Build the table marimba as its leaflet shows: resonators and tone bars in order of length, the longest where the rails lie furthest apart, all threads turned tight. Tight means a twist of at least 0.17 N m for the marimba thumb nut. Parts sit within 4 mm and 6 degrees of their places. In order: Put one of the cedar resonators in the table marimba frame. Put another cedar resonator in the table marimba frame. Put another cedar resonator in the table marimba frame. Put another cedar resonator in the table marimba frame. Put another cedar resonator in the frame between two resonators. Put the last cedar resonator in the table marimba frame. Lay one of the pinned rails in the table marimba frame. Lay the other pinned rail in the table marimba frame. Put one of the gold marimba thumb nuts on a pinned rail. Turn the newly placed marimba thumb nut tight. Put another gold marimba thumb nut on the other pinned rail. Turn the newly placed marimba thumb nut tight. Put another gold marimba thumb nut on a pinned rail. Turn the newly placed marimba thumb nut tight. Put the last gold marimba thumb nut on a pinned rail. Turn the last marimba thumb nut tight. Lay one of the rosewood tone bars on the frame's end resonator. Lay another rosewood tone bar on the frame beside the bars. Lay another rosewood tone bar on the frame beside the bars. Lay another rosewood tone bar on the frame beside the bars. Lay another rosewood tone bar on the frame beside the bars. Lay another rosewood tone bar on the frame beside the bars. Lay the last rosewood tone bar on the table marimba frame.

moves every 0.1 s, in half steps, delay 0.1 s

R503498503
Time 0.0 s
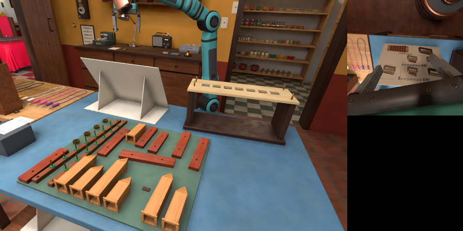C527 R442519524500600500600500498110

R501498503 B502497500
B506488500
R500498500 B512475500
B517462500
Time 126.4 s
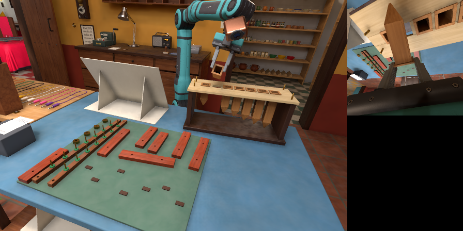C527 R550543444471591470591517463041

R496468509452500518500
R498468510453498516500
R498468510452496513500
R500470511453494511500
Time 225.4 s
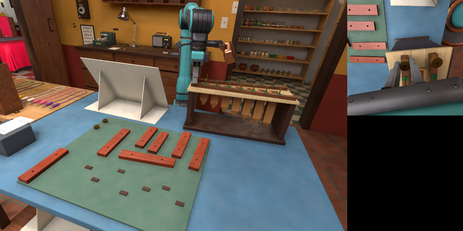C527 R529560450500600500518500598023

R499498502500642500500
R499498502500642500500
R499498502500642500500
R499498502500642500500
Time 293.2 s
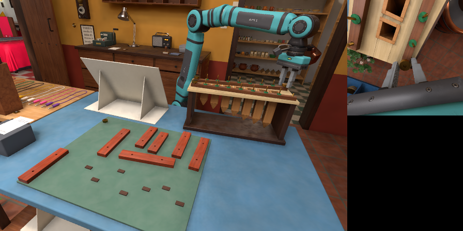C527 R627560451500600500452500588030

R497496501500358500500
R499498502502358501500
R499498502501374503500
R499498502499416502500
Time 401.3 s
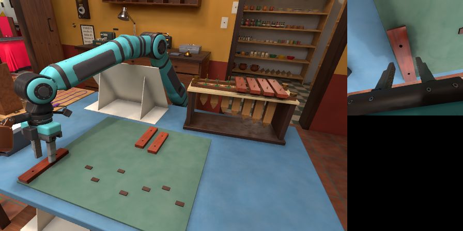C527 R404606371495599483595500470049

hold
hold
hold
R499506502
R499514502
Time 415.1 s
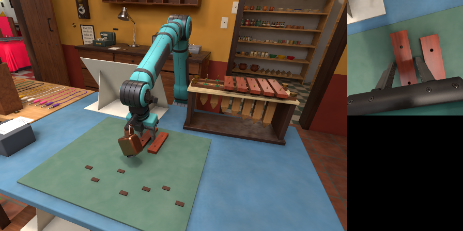C527 R481611417511594532595500469045

hold
R501496503500500500496
hold
R501496503500500500496
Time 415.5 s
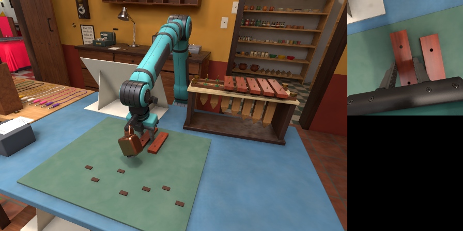C527 R481611416511594532595500469037

R502498501
R502498501500500500496
hold
R502498501500500500496
R501498503500500500505
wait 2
R501470503
R504440501
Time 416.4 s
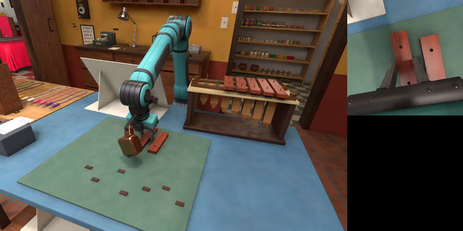C527 R481611416511594532595500469035

R504400501
R506376502
R509362506
R516358508
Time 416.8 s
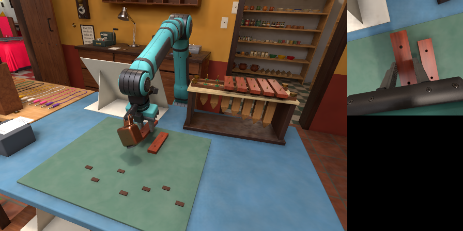C527 R482599417511594532595500469035

R525356514
R532358517
R544364524500498500500
R557372531
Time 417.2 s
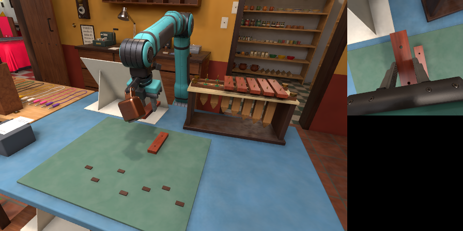C527 R485576418511594532595500469035

R574386540500496500500
R589400548
R604418554500496500500
R615434558500496500500
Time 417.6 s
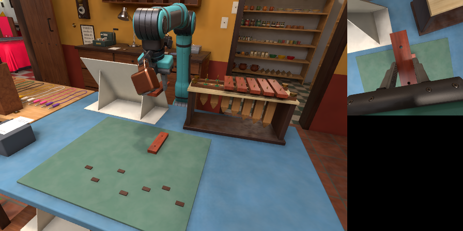C527 R495557423510594532596500471035

R620448562500496500500
R623458564501496498500
R624468566501496498500
R626476567501496498500
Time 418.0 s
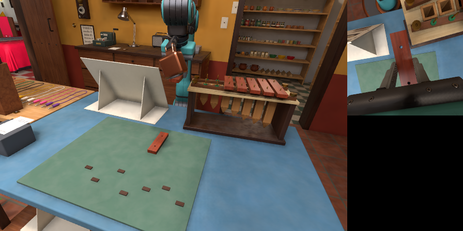C527 R514548433509594532596500473035

R628484568501496498500
R627490570501496498500
R627498570501496498500
R623508566501496498500
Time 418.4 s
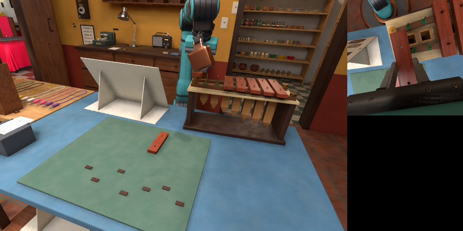C527 R534545443508594533597500476035

R601524555501496498500
R574536540
R542532523
R519520512
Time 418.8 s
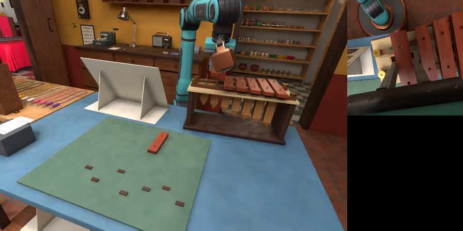C527 R552548452507594533598500478035

hold
hold
hold
hold
hold
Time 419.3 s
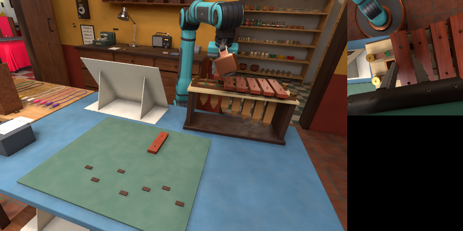C527 R554550453508594533598500478035

hold
hold
R497498501
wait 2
R499502502
R499506502
R499508502
R499508502
R499510502
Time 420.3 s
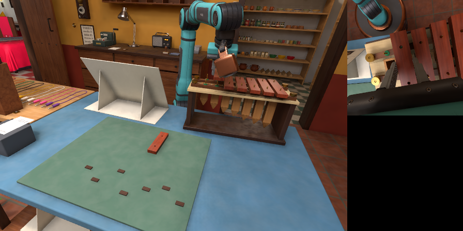C527 R554551453508594534598500478035

R499510502
R499516502
R499520502
R499526502
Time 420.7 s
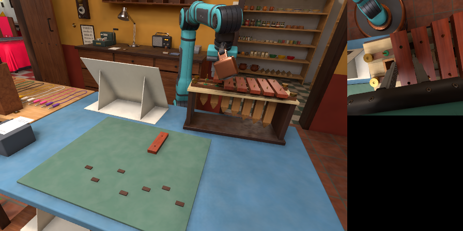C527 R554554453508594534598500478035

R499524502
R499520502
R499512502
hold
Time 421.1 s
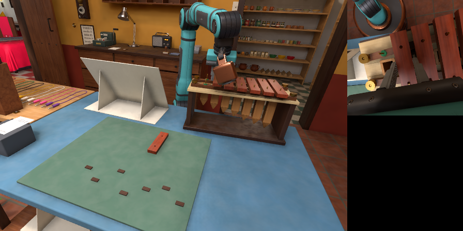C527 R554558453508594534598500478035

hold
hold
R499498502500500500510
R499498502500500500503
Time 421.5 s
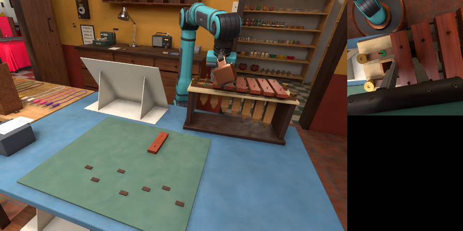C527 R554559453508594533598500478035

R499494502
R499470502
R494446498498500499510
R468436477494502500500
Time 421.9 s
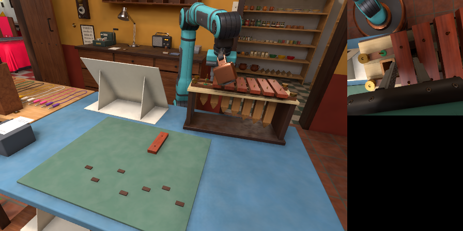C527 R554557453508594534598500478038

R437446454488504502500
R409478430486506503500
R395508418483506504500
R389536415481506503500
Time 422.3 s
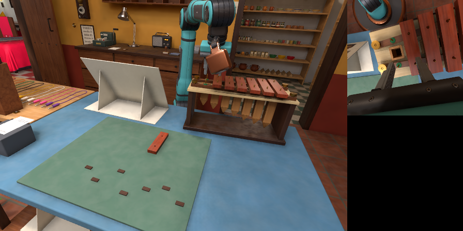C527 R544550445508596528597499476048

R389550415481506503500
R390564418481506503500
R393572421483506506500
R398582425483504506500
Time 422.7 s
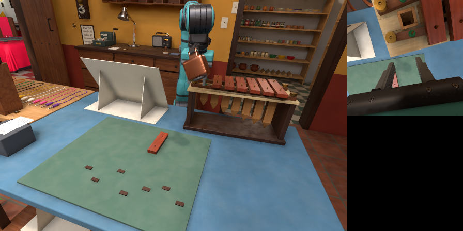C527 R527558432507598518596498473048

R402588427483504506500
R407594431484504507500
R408600434484504507500
R415604438486502507500
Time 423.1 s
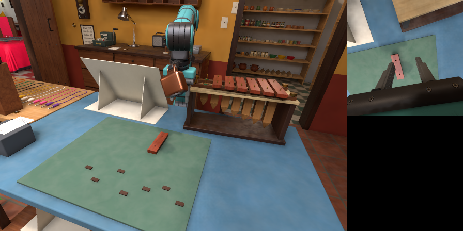C527 R511572420505599510595498470048

R419610442486502507500
R430618449487502506500
R441624458489502506500
R460616471
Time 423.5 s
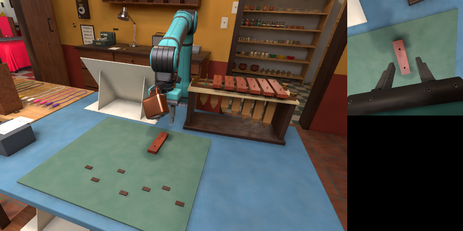C527 R498590410502600503595499469048

R476600484
R491566494
R498534499497500501500
hold
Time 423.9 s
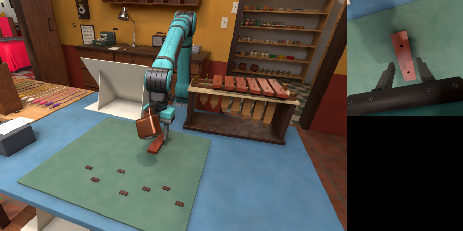C527 R494606407500600501595500469048

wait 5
R502496501
hold
hold
R501506503
R501516503500498500500
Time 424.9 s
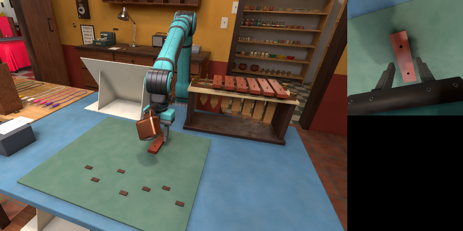C527 R494606407500600500595500469048

R501524503
R499524502
R501518503
R501512503
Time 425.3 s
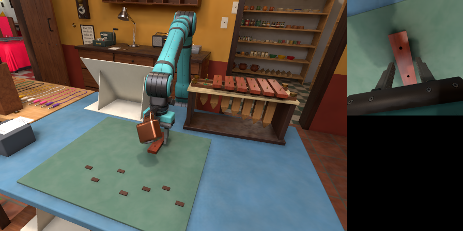C527 R494610407500600500595500469048

R501506503
hold
hold
R500498500500500500496
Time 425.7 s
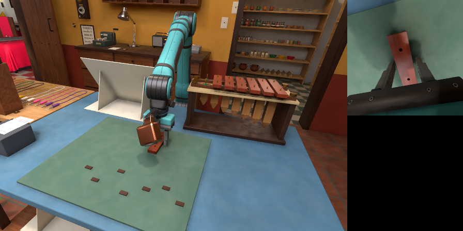C527 R494612407500600500595500469048

hold
R502498501500500500496
R501496503500500500496
R501496503500500500496
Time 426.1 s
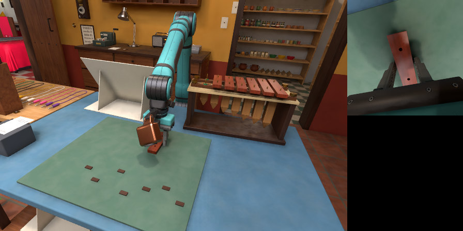C527 R494612407500600500595500469043

R501496503500500500496
R499498502500500500496
R501498503500500500496
hold
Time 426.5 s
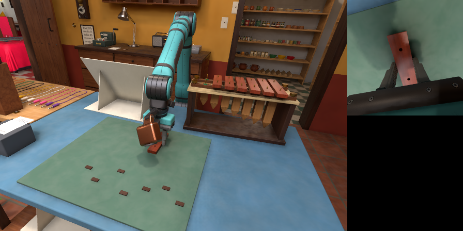C527 R494612407500600500595500469036

R502498501500500500496
R502498501500500500505
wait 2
R499472502
R499442502
R501402503
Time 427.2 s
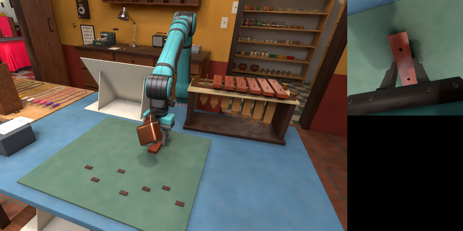C527 R494610407500600500595500469035

R504376506
R508360507
R511356511
R516356515
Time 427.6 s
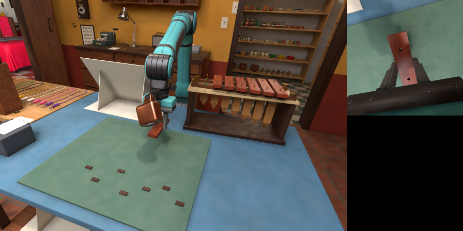C527 R494591408500600500595500469035

R522358521
R531362531500498500500
R540368541
R553380555500496500500
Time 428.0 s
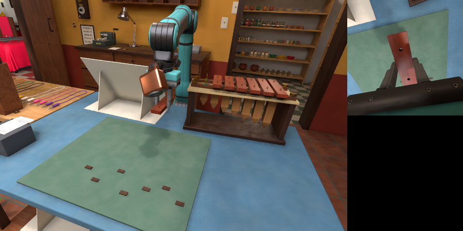C527 R498568411500600500595500470035

R565396569500496500500
R580414581500496500500
R590430589500496500500
R594446595501494498500
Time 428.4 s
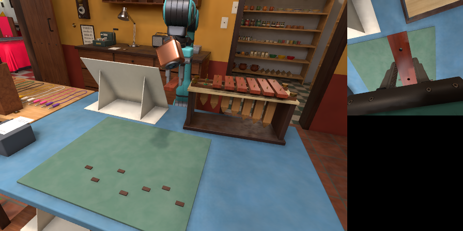C527 R509552422500600500596500472035

R597460598501494498500
R598472601501494498500
R599482604501494498500
R601492604
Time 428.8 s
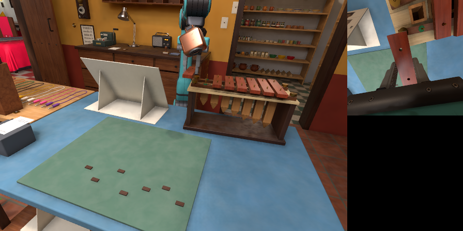C527 R524546437500600500597500475035

R598504601501494498500
R581522584
R558536560
R532534534
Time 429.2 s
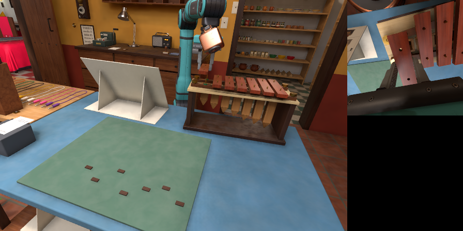C527 R539547452500600500598500478035

hold
R505506509
hold
hold
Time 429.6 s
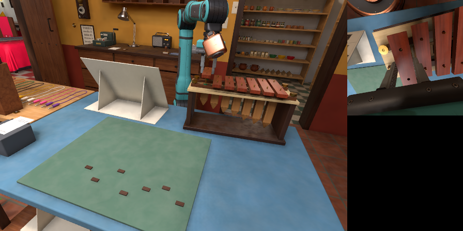C527 R542551455501600500598500478035

hold
R499502502
R499508502500498500500
R499510502
R499510502
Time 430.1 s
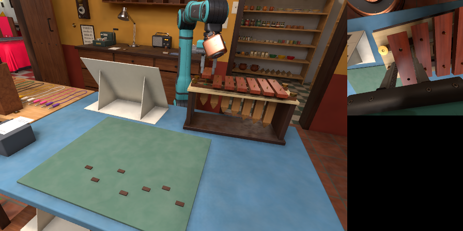C527 R542551455501600500598500478035

R499510502
R501512503
R501516503
R501522503
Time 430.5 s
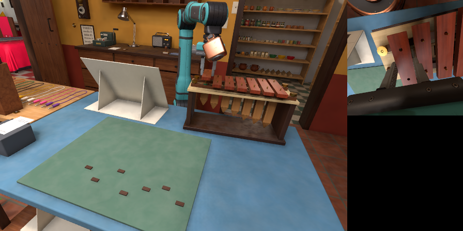C527 R542554455501600500598500479035

R499524502
R499524502
R499518502
R499512502
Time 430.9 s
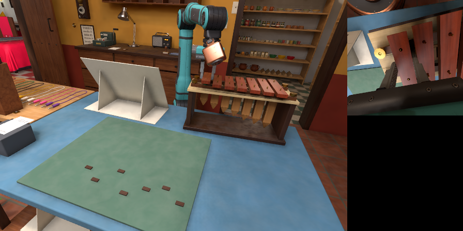C527 R543557455501600500598500479035

R499506502
hold
hold
R499500502500500500510
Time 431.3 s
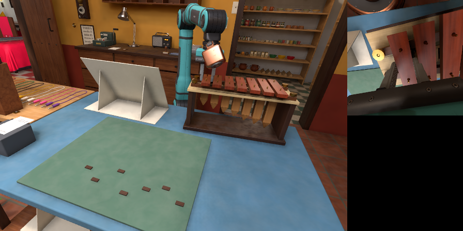C527 R542559455501600500598500479035

R499500502500500500503
R501496503
R502476501
R500448504
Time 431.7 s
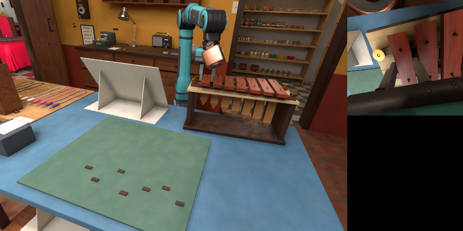C527 R542560455500600500598500479038

R500416511
R501396520500500500540
R499386534500500500540
R501390548500500500540
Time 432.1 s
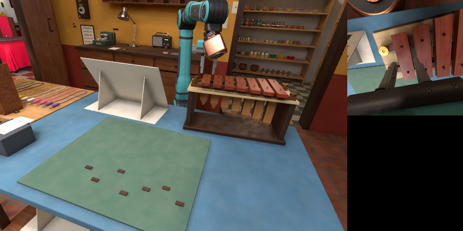C527 R543549456501600500598500479040

R499402551
R499420547
R498448532
hold
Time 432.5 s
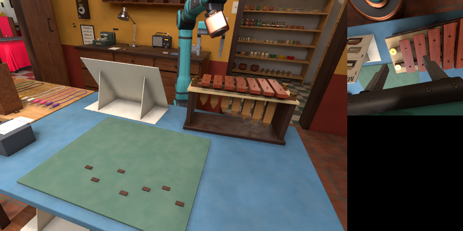C527 R543533463501600500598499479080

hold
hold
hold
hold
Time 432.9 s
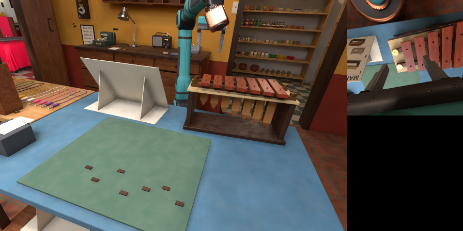C527 R543530465501600500598500479080

hold
hold
hold
hold
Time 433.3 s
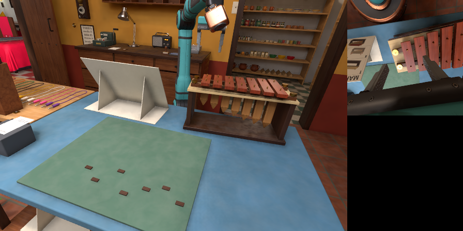C527 R543530465501600500598500479080

hold
hold
hold
hold
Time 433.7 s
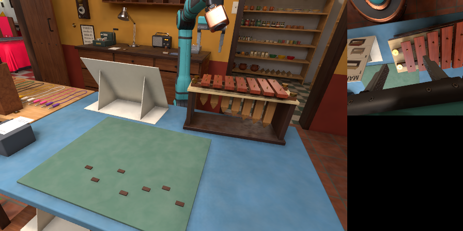C527 R543530465501600500598500479080

done
